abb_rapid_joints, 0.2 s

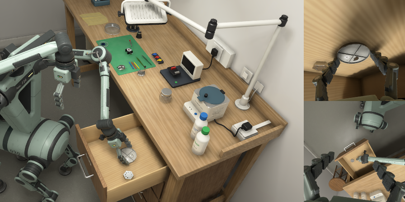R joints 160 27 -127 79 -34 107 -141, 451 -166 466, 0 0 -100, 0 100 0, 116. L joints 107 3 -126 83 -100 59 -83, 670 -23 14, 49 10 -86, -20 98 0, 96. Torso joints 218. Camera 891 -880 1286, -12 70 -70, 95 29 12
T_ROB_R: MoveAbsJ [160.2,27.1,-127.2,78.6,-33.7,107.2,-140.6], vmax, fine, tool0;
T_ROB_R: g_MoveTo 116.0;
T_ROB_L: MoveAbsJ [107.2,3.2,-126.0,82.6,-100.4,58.5,-82.8], vmax, fine, tool0;
T_ROB_L: g_MoveTo 95.8;
Set_torso [218.1];

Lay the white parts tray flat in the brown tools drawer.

T_ROB_R: MoveAbsJ [160.2,27.1,-127.2,78.5,-33.7,107.3,-140.6], vmax, fine, tool0;
T_ROB_L: MoveAbsJ [107.3,3.1,-126.0,82.5,-100.0,58.6,-83.0], vmax, fine, tool0;
T_ROB_L: g_MoveTo 89.9;
